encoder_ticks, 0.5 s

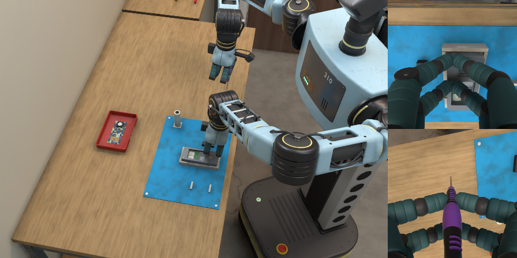R joints 79 74 -66 143 -83 99 -162, 315 -221 151, 4 2 -100, 63 78 4, 3, tips 18 -10 107, 19 9 107, -19 5 109, -19 -5 109. L joints 104 10 -113 101 95 -65 -31, 409 -35 44, 9 -5 -100, 49 87 0, 0, tips 19 7 131, 19 -6 132, -19 -7 131, -19 6 131. Torso joints 653. Base. Camera 707 680 1135, -19 -59 -79, -95 31 0
2948,2888,1301,3671,1109,3175,202,3,18,-10,107,19,9,107,-19,5,109,-19,-5,109,3229,2160,764,3192,3130,1310,1694,0,19,7,131,19,-6,132,-19,-7,131,-19,6,131,653,0,0,2048

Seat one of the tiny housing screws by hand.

2948,2887,1300,3668,1109,3175,200,0,18,-1,100,25,-6,93,-19,-13,92,-19,13,92,3222,2157,760,3187,3125,1314,1694,0,19,-2,127,19,8,125,-19,5,125,-19,-6,125,653,0,0,2048
